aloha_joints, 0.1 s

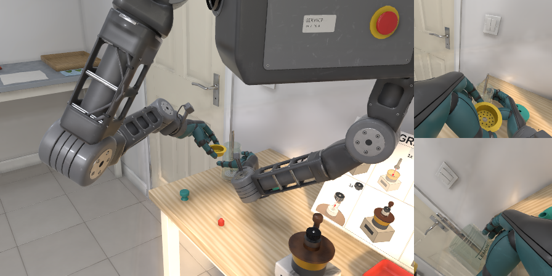R joints -3 -7 -44 56 77 61 22, 447 7 69, 89 39 -24, 40 -92 1, 88, tips 15 -5 124, 21 98 125, 4 99 125, -12 99 122. L joints -12 32 -22 109 64 -43 2, 365 86 154, -23 -62 -75, -93 36 -1, 34, tips 15 -12 125, 15 -78 126, 7 -43 70, -10 -41 62. Torso joints 619. Base. Camera -594 312 635, 89 -19 -41, -20 -98 1
[-0.216, 0.566, -0.391, 1.909, 1.124, -0.753, 0.041, 0.36, 0.015, -0.012, 0.125, 0.015, -0.078, 0.126, 0.007, -0.043, 0.070, -0.010, -0.041, 0.062, -0.052, -0.114, -0.776, 0.969, 1.343, 1.071, 0.379, 0.92, 0.015, -0.005, 0.124, 0.021, 0.098, 0.125, 0.004, 0.099, 0.125, -0.012, 0.099, 0.122, 0.619, 0.000, 0.000, 0.000]

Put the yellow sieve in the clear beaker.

[-0.101, 0.529, -0.407, 1.916, 1.066, -0.839, 0.153, 0.20, 0.015, -0.014, 0.124, 0.015, -0.076, 0.125, 0.007, -0.043, 0.070, -0.010, -0.041, 0.063, -0.053, -0.113, -0.776, 0.970, 1.343, 1.070, 0.378, 0.92, 0.015, -0.005, 0.124, 0.021, 0.098, 0.125, 0.004, 0.099, 0.125, -0.012, 0.099, 0.122, 0.619, 0.000, 0.000, 0.000]
